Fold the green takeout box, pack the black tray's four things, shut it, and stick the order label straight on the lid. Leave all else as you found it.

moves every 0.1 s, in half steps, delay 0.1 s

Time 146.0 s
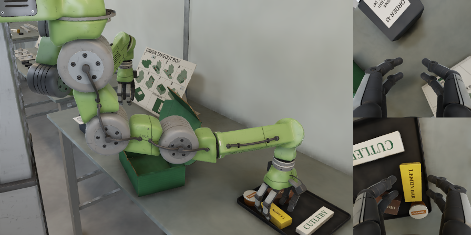C525 R571674455500600500410500456065t519459647i518541646m482541647r482459646e495607440 L442649606499600500510500600039t518528646i518472647m482472646r482528647e414607537

R497510500
hold
hold
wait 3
R498498497
hold
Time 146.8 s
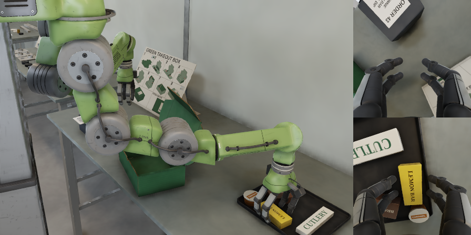C525 R570676455500600500410500456065t519459647i518541646m482541647r482459646e495608440 L442649606499600500509500600039t518528646i518472647m482472646r482528647e414607537

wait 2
Rt500505500i500495500m500495500r500505500
hold
Rt500505500i500495500m500495500r500505500
Rt500505500i500495500m500495500r500505500
Rt500505500i500495500m500495500r500505500
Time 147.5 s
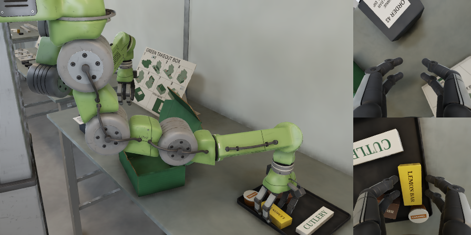C525 R570676455500600500410500456056t519464647i518537646m482537647r482464646e494608440 L442649606499600500509500600039t518528646i518472647m482472646r482528647e414607537

Rt500505500i500495500m500495500r500505500
Rt500506500i500495500m500495500r500505500
Rt500506500i500495500m500495500r500505500
Rt500506500i500495500m500495500r500505500
Rt500500499i500499500m500500499r500505500
